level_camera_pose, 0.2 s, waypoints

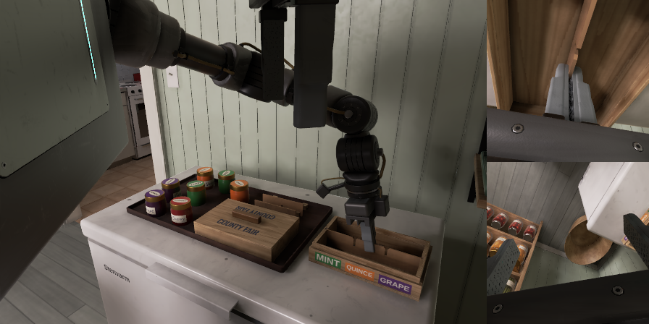R 36 41 269, 0 100 0, -11 0 99, 110. L 261 418 587, 17 98 -12, 59 0 81, 2. Camera 459, -1 34 94, 100 4 0
R509510317500600500489500599110 L565605397517598488559500581002

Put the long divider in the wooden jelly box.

L565605397517598488558500581020
